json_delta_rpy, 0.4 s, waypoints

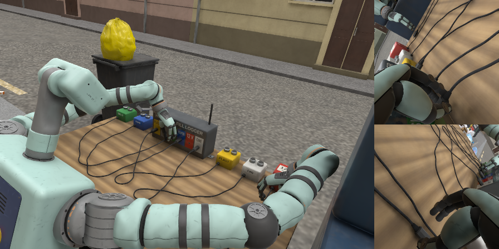R 573 -465 46, 13 -4 -99, -8 100 -5, 38, tips 13 14 104, 20 65 106, 5 65 105. L 642 6 55, 15 -1 -99, 9 100 0, 8, tips 15 -28 104, 22 -48 106, 5 -50 106. Base. Camera -136 -577 575, 76 49 -42, 57 -81 10

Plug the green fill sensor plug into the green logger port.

{"right": {"position": {"x": 1.8, "y": 0.2, "z": -1.0}, "rotation": {"roll": 0.0, "pitch": 0.1, "yaw": 0.0}, "thumb": {"thumb_x": -0.1, "thumb_y": 0.6, "thumb_z": 0.5}, "index": {"index_x": 0.1, "index_y": -0.2, "index_z": 0.0}, "middle": {"middle_x": 0.0, "middle_y": -0.1, "middle_z": 0.0}}, "left": {"position": {"x": 13.3, "y": 4.7, "z": -2.0}, "rotation": {"roll": 0.1, "pitch": -0.2, "yaw": 0.4}, "grip": 0.00, "thumb": {"thumb_x": -0.8, "thumb_y": -19.5, "thumb_z": -7.8}, "index": {"index_x": -3.7, "index_y": 12.1, "index_z": -4.9}, "middle": {"middle_x": 0.0, "middle_y": 12.1, "middle_z": -6.3}}, "base": {"forward": 0.2, "left": 0.0, "turn_left": 0.0}}
